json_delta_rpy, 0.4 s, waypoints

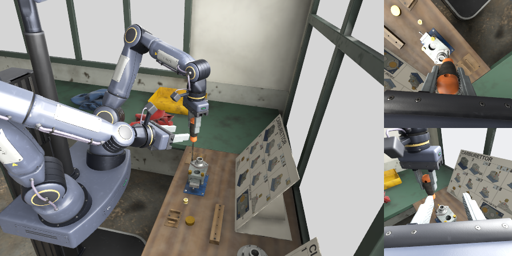R 400 22 313, 55 78 -30, 82 -57 0, 54. L 423 176 252, 0 0 -100, -65 76 0, 33. Base. Camera 564 -691 757, -14 85 -50, 98 20 5

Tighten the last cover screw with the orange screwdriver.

{"right": {"position": {"x": 0.3, "y": 0.0, "z": 0.1}, "rotation": {"roll": -0.1, "pitch": 0.0, "yaw": 0.0}}, "left": {"position": {"x": -1.6, "y": 1.8, "z": -1.7}, "rotation": {"roll": 0.1, "pitch": -0.3, "yaw": -56.3}, "grip": 0.00}}
